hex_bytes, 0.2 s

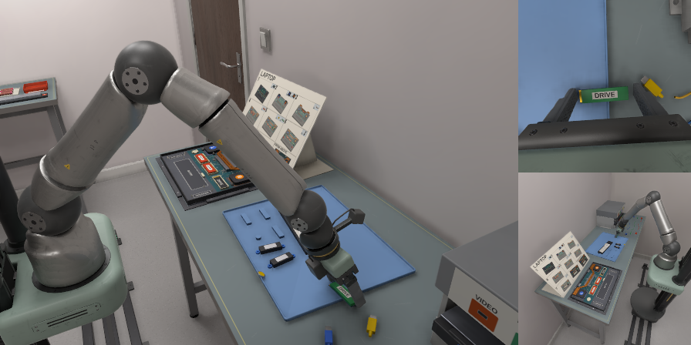R 151 619 596, 38 92 4, 42 -14 -90, 87. Base. Camera 648, -2 49 87, 100 5 0

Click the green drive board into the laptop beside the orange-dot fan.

8007FF80180080080077F800800800
